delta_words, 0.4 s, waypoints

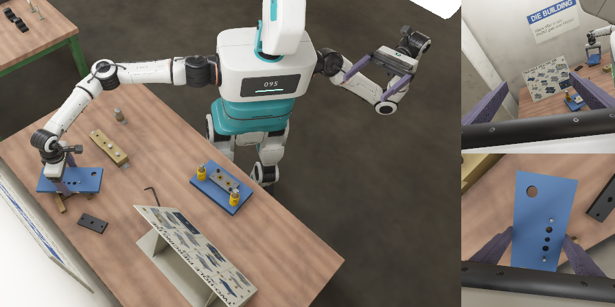R -509 1217 634, 0 100 1, 2 1 -100, 100. L 471 791 768, -75 15 -64, -60 22 77, 128. Base. Camera 1283, 6 84 54, 100 -7 0

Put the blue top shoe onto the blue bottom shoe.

R right 67 up 60 tipnear 1 ccw 17 close 10 L right 4 down 1 away 2 tipaway 0 B500500500
